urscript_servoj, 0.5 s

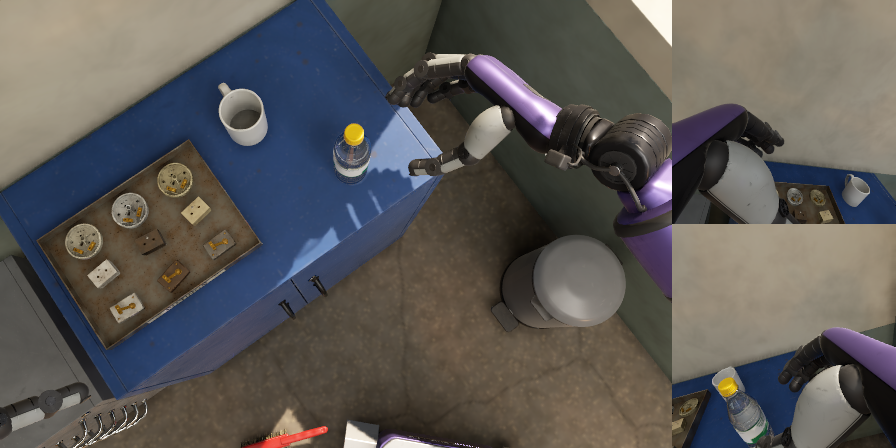R joints 83 -3 -62 49 -93 49 -146, 929 288 1067, -30 71 -64, 92 38 -1, 97, tips 26 20 218, 37 143 219, 7 143 219, -22 144 213, -48 146 191. L joints -13 52 76 130 74 -89 71, 504 763 1219, 66 -45 -60, -58 -82 -3, 168, tips 26 18 216, 37 -182 218, 7 -183 219, -22 -184 213, -49 -181 180. Torso joints 404. Camera 573 361 2060, 18 2 -98, 16 -99 0
servoj([1.4477, -0.0494, -1.0736, 0.8587, -1.6215, 0.8567, -2.5492]) # right
rq_move(108) # right
set_thumb([0.026, 0.020, 0.218]) # right
set_index([0.037, 0.143, 0.219]) # right
set_middle([0.007, 0.143, 0.219]) # right
set_ring([-0.022, 0.144, 0.213]) # right
set_little([-0.048, 0.146, 0.191]) # right
servoj([-0.2281, 0.9116, 1.3212, 2.2666, 1.2829, -1.5608, 1.2441]) # left
rq_move(0) # left
set_thumb([0.026, 0.018, 0.216]) # left
set_index([0.037, -0.182, 0.218]) # left
set_middle([0.007, -0.183, 0.219]) # left
set_ring([-0.022, -0.184, 0.213]) # left
set_little([-0.049, -0.181, 0.180]) # left
set_torso([0.404])

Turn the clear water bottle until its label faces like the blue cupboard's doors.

servoj([1.5329, -0.1067, -1.4024, 0.8231, -1.3948, 0.6427, -2.4931]) # right
rq_move(125) # right
set_thumb([0.026, 0.024, 0.217]) # right
set_index([0.037, 0.140, 0.219]) # right
set_middle([0.007, 0.141, 0.219]) # right
set_ring([-0.022, 0.142, 0.213]) # right
set_little([-0.049, 0.145, 0.191]) # right
servoj([-0.2274, 0.9126, 1.3218, 2.2661, 1.2844, -1.5613, 1.2443]) # left
